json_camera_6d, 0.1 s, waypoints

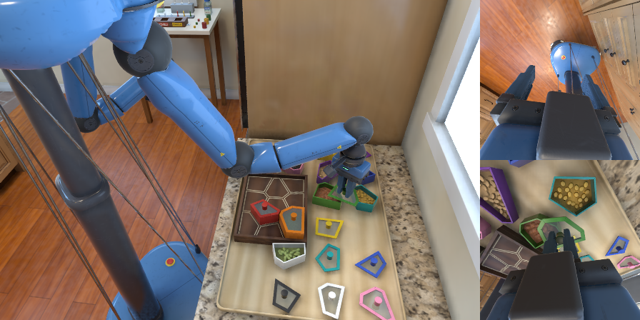R 315 91 1061, 6 74 67, 72 43 -54, 16. L -254 -168 1394, 5 74 67, 61 51 -61, 94. Base. Camera 882, -5 -74 -67
{"right": {"position": [0.315, 0.091, 1.061], "rotation": [0.691, -0.510, 0.512, 0.721, 0.433, -0.542], "gripper": 0.016}, "left": {"position": [-0.254, -0.168, 1.394], "rotation": [0.791, -0.441, 0.424, 0.609, 0.507, -0.610], "gripper": 0.094}, "base": [0.000, 0.000, 0.000]}

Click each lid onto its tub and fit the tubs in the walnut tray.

{"right": {"position": [0.304, 0.079, 1.077], "rotation": [0.526, -0.588, 0.614, 0.849, 0.318, -0.423], "gripper": 0.000}, "left": {"position": [-0.254, -0.168, 1.394], "rotation": [0.791, -0.441, 0.425, 0.610, 0.506, -0.610], "gripper": 0.094}, "base": [0.000, 0.001, 0.000]}
